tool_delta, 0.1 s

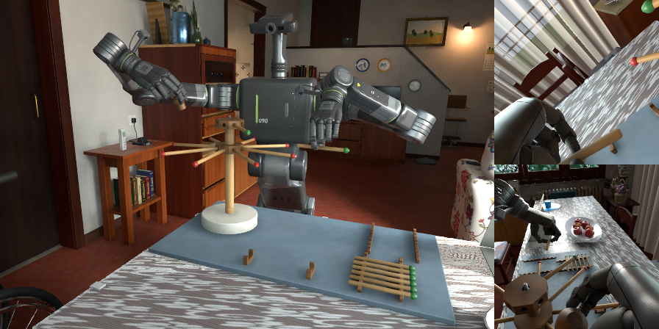R -200 67 1030, 52 76 38, 66 -8 -74, 30, tips 16 25 125, 24 70 125, 6 69 126, -10 43 56, -22 42 51. L 190 192 916, -3 99 -14, 43 14 89, 0, tips 18 -36 106, 19 -56 108, 7 -45 63, -10 -43 56, -22 -41 51. Base. Camera 476, 0 24 97, 100 -1 0

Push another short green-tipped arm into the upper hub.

R500500500500500500485t501512497i499495498m500494498r500499500l500500500 L557507462493501497501t501494497i501506497r500500500l500500500 B500500500
